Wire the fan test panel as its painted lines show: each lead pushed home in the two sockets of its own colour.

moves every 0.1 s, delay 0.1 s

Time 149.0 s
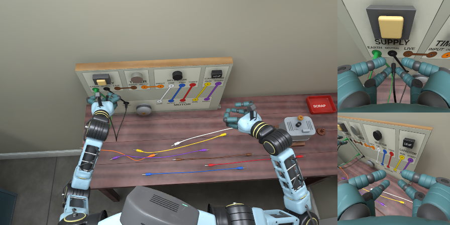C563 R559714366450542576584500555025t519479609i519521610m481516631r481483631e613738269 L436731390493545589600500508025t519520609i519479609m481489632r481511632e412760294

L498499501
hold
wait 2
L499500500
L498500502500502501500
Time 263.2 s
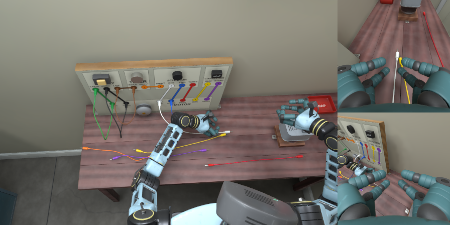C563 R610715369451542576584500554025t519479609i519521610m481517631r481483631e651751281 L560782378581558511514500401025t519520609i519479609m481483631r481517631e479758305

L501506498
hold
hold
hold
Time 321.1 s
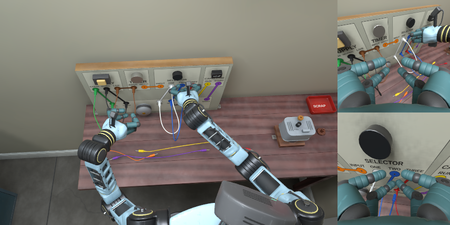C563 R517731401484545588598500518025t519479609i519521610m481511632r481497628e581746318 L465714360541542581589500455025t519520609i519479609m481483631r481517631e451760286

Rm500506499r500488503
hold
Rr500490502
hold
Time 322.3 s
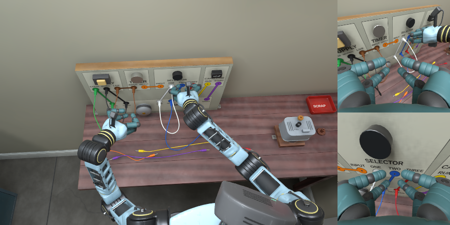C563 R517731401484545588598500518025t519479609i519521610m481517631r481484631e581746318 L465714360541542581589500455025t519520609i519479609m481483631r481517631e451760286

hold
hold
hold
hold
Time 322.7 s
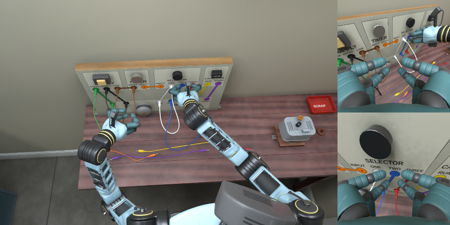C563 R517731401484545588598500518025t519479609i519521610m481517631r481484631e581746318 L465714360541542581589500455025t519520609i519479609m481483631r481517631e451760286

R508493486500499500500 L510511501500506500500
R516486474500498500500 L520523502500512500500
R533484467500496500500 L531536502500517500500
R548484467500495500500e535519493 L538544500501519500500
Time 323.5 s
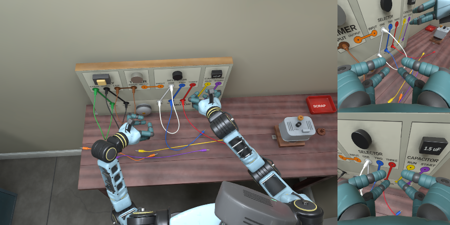C563 R537725389475544586596501527025t519479609i519521610m481517631r481484631e595754315 L482734360562542567573500432025t519520609i519479609m481483631r481517631e461768276

R572490492501490499500e553508485 L544551487500513500500
R573489493501490500500e552505483 L544550485500511500500
R572488493501490500500 L545550482500509500500
R572487492501490500500 L545549481500507500500
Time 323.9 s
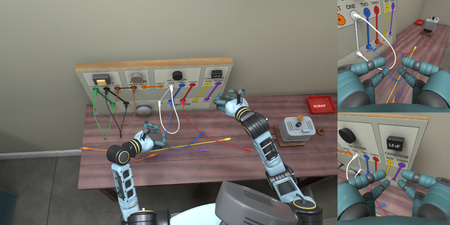C563 R560723387465544583592500538025t519479609i519521610m481517631r481484631e612758310 L496751356571542557563500422025t519520609i519479609m481483631r481517631e469772265

R571486489501491500500 L545549480
R571485486501491500500 L546549480
R569485482501492500500 L547548482500498500500
R568486477501493500500 L548547486500495500500
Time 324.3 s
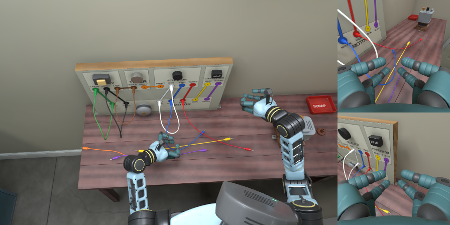C563 R585718383456543579587500549025t519479609i519521610m481517631r481484631e629758302 L513769350573541554560500420025t519520609i519479609m481483631r481517631e480772248

R565487471500494500500 L547544497500491500500e539493473
R561489466500495499500 L545539511500489500500e541494488
R549492467 L538531530500490500500e537499512
R536495472500498499500 L530523544500491500500
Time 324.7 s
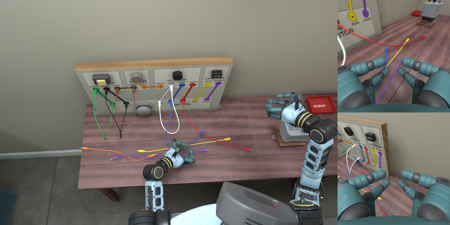C563 R602715374451543576584500554025t519479609i519521610m481517631r481484631e635758296 L526781351568541561567500425025t519520609i519479609m481483631r481517631e489771242

R521497481 L520515546
R510498489 L512510539e504505535
R504498494500500500500 L506506525e493505525
R501499496 L502503514e489504515
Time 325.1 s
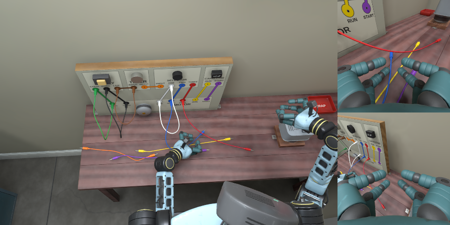C563 R609714369451543576584500555025t519479609i519521610m481517631r481484631e637758292 L533786364564541564571500429025t519520609i519479609m481483631r481517631e496772251

Le491502508
hold
hold
hold
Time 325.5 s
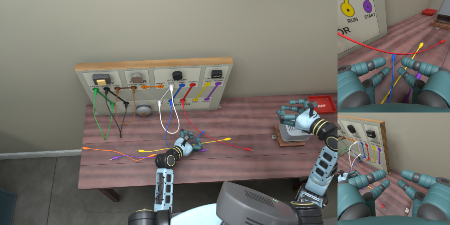C563 R610714368451543576584500555025t519479609i519521610m481517631r481484631e637758291 L533787366564541565571500430025t519520609i519479609m481483631r481517631e493773255

hold
hold
R498499499 L498499500
R497499498 L497499500
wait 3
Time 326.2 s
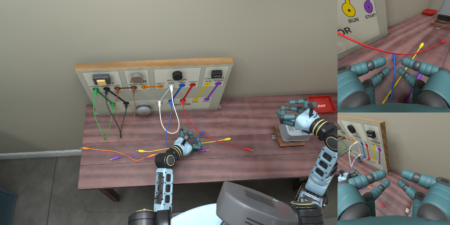C563 R609714368451543576584500554025t519479609i519521610m481517631r481484631e637759291 L533787367564541565571500430025t519520609i519479609m481483631r481517631e493773255

R499499499
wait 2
L503505502
L508510506
L512512510
L514512513
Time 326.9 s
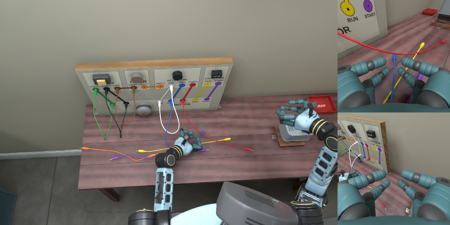C563 R609714368451543576584500554025t519479609i519521610m481517631r481484631e637758291 L534788368564541565571500430025t519520609i519479609m481483631r481517631e493773256

L515509514499500500500
L516506514
L515503513
L514501512e502500515
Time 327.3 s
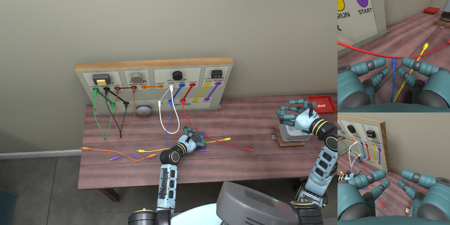C563 R609714368451543576584500554025t519479609i519521610m481517631r481484631e637758291 L539792372564542564571500430025t519520609i519479609m481483631r481517631e495773261

L510500510e496500513
L507500507e493501510
Le495500506
hold
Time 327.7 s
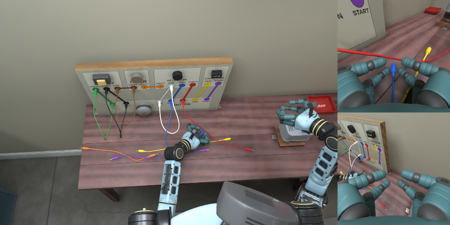C563 R609714368451543576584500554025t519479609i519521610m481517631r481484631e637758291 L543792376564542564571500430025t519520609i519479609m481483631r481517631e495773265

hold
hold
Lm500507500r500493500
hold
hold
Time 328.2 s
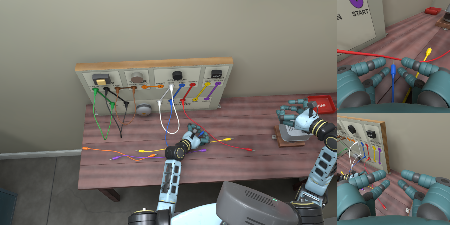C563 R609714368451543576584500554025t519479609i519521610m481517631r481484631e637758291 L543792376564542564571500430025t519520609i519479609m481484631r481516631e495772265

Lm500505500r500496500
Lm500507498r500493499
Lm500510497r500491498
Lm500512496r500488497
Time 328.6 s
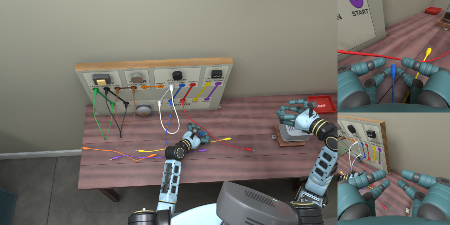C563 R609714368451543576584500554025t519479609i519521610m481517631r481484631e637758291 L543792376564542564571500430025t519520609i519479609m481488632r481512632e494772265

Lm500514495r500487496
Lm500515493r500485493
Lr500486494
hold
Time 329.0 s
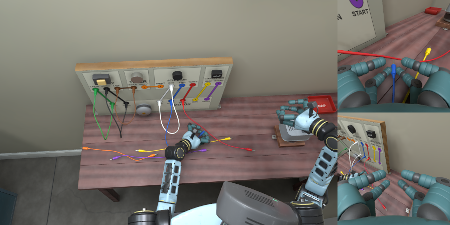C563 R609714368451543576584500554025t519479609i519521610m481517631r481484631e637758291 L543792376564542564571500430025t519520609i519479609m481489632r481511633e494772265

hold
Le490502503
Le473503507
Le458502512
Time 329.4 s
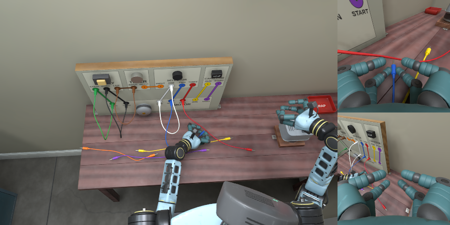C563 R609714368451543576584500554025t519479609i519521610m481517631r481484631e637759291 L543792376564542564571500430025t519520609i519479609m481489632r481511633e494773266

Le450500516
L499500499500500500500e448496519
L498500497e449493520
L490495489e455493507
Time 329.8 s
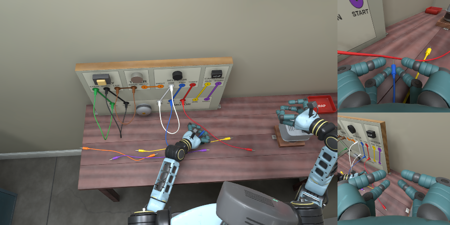C563 R609714368451543576584500555025t519479609i519521610m481517631r481484631e637759292 L544792377564542565571500430025t519520609i519479609m481489632r481511633e480773270

L481488480e461494492
L475474473
L477463470500500500500
L490453471500497500500
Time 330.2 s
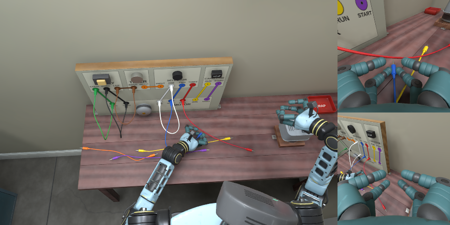C563 R609714368451543576584500555025t519479609i519521610m481517631r481484631e637759291 L539789372563542565571500430025t519520609i519479609m481489632r481511633e467771269

L506448475500493501500
L518445484500488501500
L523443494499483501500
L520442507499480500500
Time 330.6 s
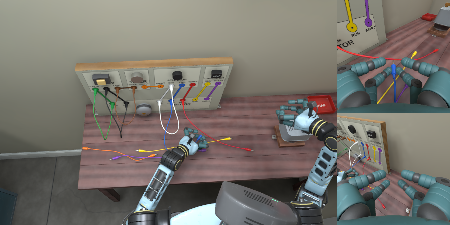C563 R609714368451543576584500554025t519479609i519521610m481517631r481484631e637759291 L539774364559543568575500434025t519520609i519479609m481489632r481511633e470772263

L515442516499477500500e562499525
L504443525499476500500e552493536
L494445529499476500500e536489548
L483449532499476500500e520486554
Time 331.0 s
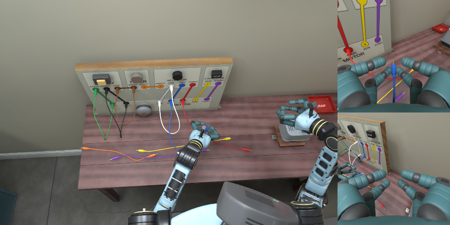C563 R610714368451543576584500554025t519479609i519521610m481517631r481484631e637758292 L544756368542545579588500453025t519520609i519479609m481489632r481511633e489773269

L473454532499476500500e507483556
L464459532500477500500e495481555
L457464531500477500500e492480548
L452471532500479500500e494481539
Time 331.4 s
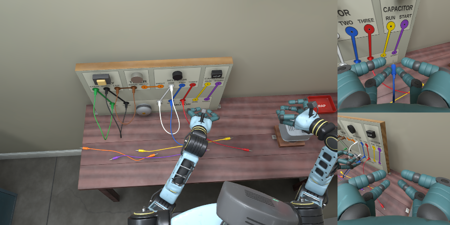C563 R609714368451543576584500554025t519479609i519521610m481517631r481484631e637759292 L537741379520546586597500477025t519520609i519479609m481489632r481511633e494768286

L451477532499480500500e497482532
L458484530499484500500
L468489527500488500500
L479494521
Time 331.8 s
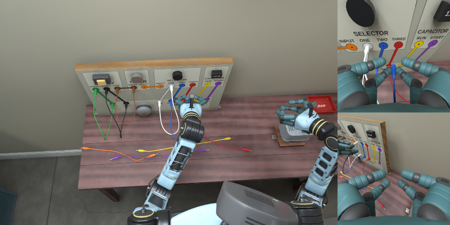C563 R609714368451543576584500554025t519479609i519521610m481517631r481484631e637759291 L522733390501547588600500499025t519520609i519479609m481489632r481511633e492763297

L487497515500496500500
hold
L497499504
hold
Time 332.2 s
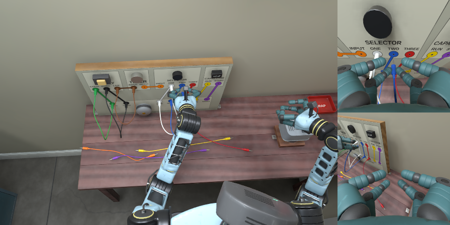C563 R609714368451543576584500554025t519479609i519521610m481517631r481484631e637759291 L517732396496547588600500505025t519520609i519479609m481489632r481511633e492760301

hold
hold
hold
L499499500501501501500
L499499502501503501500
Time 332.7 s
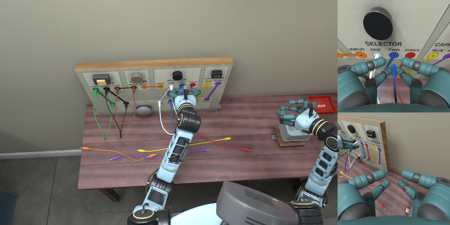C563 R609714368451543576584500554025t519479609i519521610m481517631r481484631e637759291 L517732397495547588600500506025t519520609i519479609m481489632r481511633e492760301

L499499504502504500500
L499499505502505500500
L498499506
L498499506
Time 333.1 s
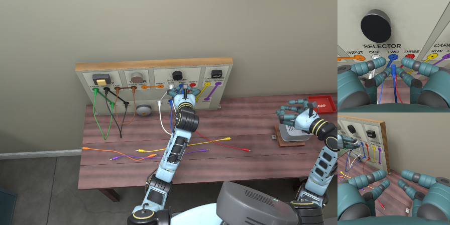C563 R609714368451543576584500554025t519479609i519521610m481517631r481484631e637759291 L517731398499546589600500501025t519520609i519479609m481489632r481511633e491760301

L498499505
L499499505
L499499505
L499499505
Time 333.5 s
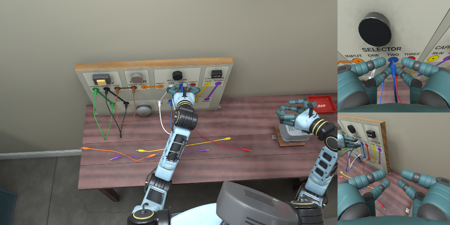C563 R609714368451543576584500554025t519479609i519521610m481517631r481484631e637759291 L517731400500545589600500500025t519520609i519479609m481489632r481511633e491759302

L499499505
L498499506
L498500507
L498500507
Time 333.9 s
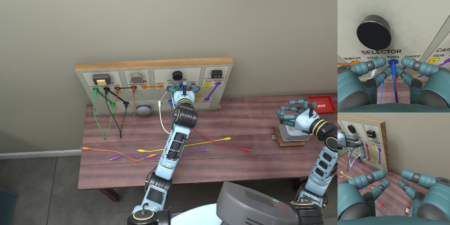C563 R609714368451543576584500554025t519479609i519521610m481517631r481484631e637759291 L517731402500545589600500500025t519520609i519479609m481490631r481512633e491758303

L499500506
hold
hold
Lm500501500r500496497
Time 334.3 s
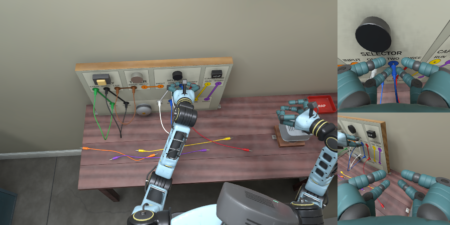C563 R609714368451543576584500554025t519479609i519521610m481517631r481484631e637758291 L517731403500546589600500500025t519520609i519479609m481490631r481512633e491758304

Lr500495497
Lm500502500r500495496
Lm500493500r500501499
Lm500493499r500504500
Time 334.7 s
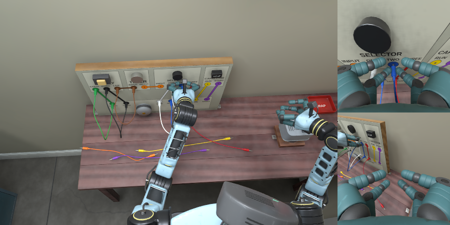C563 R609714368451543576584500554025t519479609i519521610m481517631r481484631e637758291 L517731404500546589600500500025t519520609i519479609m481488632r481512631e491758304

Lm500493498r500507501
Lm500496499r500505502
Lm500499500r500502501
Lm500502501
